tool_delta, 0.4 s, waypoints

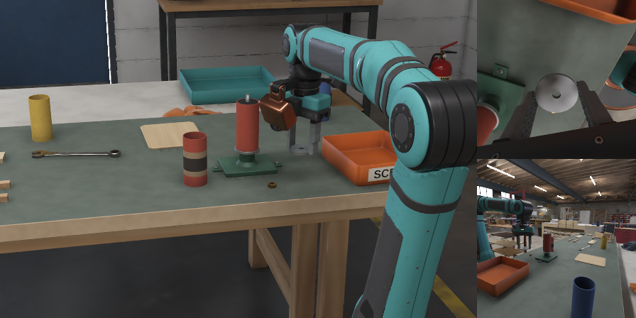R 142 553 1477, 0 100 0, 72 0 -70, 53. Camera 1537, 0 37 93, 100 -1 0

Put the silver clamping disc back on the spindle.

R481412373500500500490
